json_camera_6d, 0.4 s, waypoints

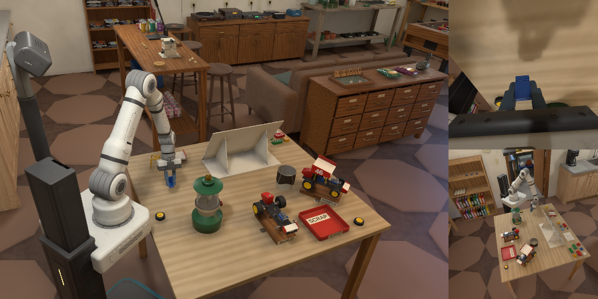R -262 164 1715, 5 98 21, 93 -12 35, 23. Base. Camera 1148, 5 -84 -54
{"arm": {"position": [-0.262, 0.164, 1.715], "rotation": [-0.369, -0.173, 0.913, 0.928, -0.122, 0.352], "gripper": 0.023}, "base": [0.000, 0.000, 0.000]}

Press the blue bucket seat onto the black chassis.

{"arm": {"position": [-0.112, 0.160, 1.670], "rotation": [-0.369, -0.150, 0.917, 0.928, -0.113, 0.355], "gripper": 0.000}, "base": [0.000, 0.000, 0.000]}
